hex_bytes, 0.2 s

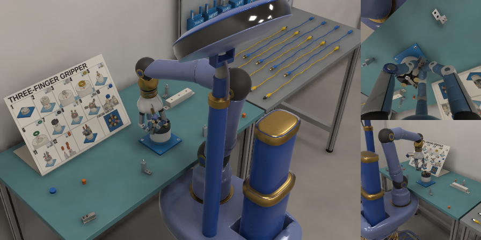R -92 1048 1329, 4 100 3, -96 3 27, 6, tips 0 -15 145, 5 7 142, -5 7 142. Base. Camera 1170, 1 61 80, 100 -1 0

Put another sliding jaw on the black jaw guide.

8127F98E280380F7D1E3E800800800800800800800800800800800800
